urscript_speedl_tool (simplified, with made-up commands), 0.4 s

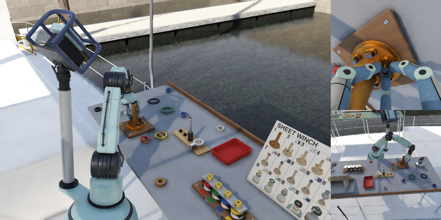R -244 878 1517, 12 97 -22, 51 12 85, 19, tips 0 -18 146, 15 8 146, -16 9 146. Base. Camera 941, -2 49 87, 100 5 0

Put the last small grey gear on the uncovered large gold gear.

speedl(in_tool([0.000, 0.000, 0.000, 0.00, 0.00, 0.00]), a=5)
rq_move(211)
set_thumb([0.000, -0.034, 0.011])
set_index([0.036, 0.023, 0.018])
set_middle([-0.038, 0.022, 0.016])
set_base([0.000, 0.000, 0.000])
